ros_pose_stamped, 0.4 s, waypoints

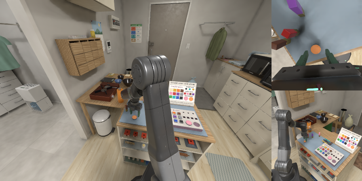R 347 381 64, 1 -1 -100, 17 -99 1, 60. Base. Camera -97 55 639, 69 50 -52, 58 -81 0
pose: {position: {x: 0.3470, y: 0.3812, z: 0.0635}, orientation: {x: 0.996, y: 0.084, z: 0.002, w: 0.003}}
gripper: {position: 0.0600}
base: {forward: 0.0000, left: 0.0000, turn_left: 0.000}

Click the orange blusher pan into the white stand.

pose: {position: {x: 0.3442, y: 0.3859, z: 0.0329}, orientation: {x: 0.996, y: 0.084, z: 0.001, w: 0.000}}
base: {forward: 0.0001, left: 0.0001, turn_left: 0.000}
